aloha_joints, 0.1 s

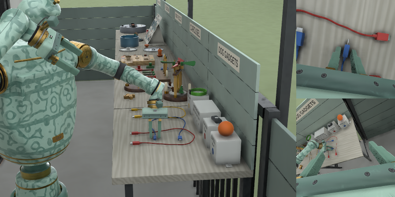R joints 100 52 -42 134 -114 98 30, 384 -116 441, 51 60 -61, 55 -78 -31, 110. L joints 1 66 -9 116 98 -81 -12, 387 348 15, 19 -34 -92, -86 -51 1, 25. Torso joints 325. Camera 1237 -1051 712, -51 81 -31, 85 53 -2
[0.017, 1.152, -0.151, 2.021, 1.718, -1.420, -0.205, 0.23, 1.742, 0.911, -0.733, 2.334, -1.986, 1.704, 0.528, 1.00, 0.325]

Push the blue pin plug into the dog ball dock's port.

[0.018, 1.152, -0.152, 2.020, 1.718, -1.421, -0.205, 0.00, 1.742, 0.911, -0.733, 2.334, -1.986, 1.704, 0.528, 1.00, 0.325]
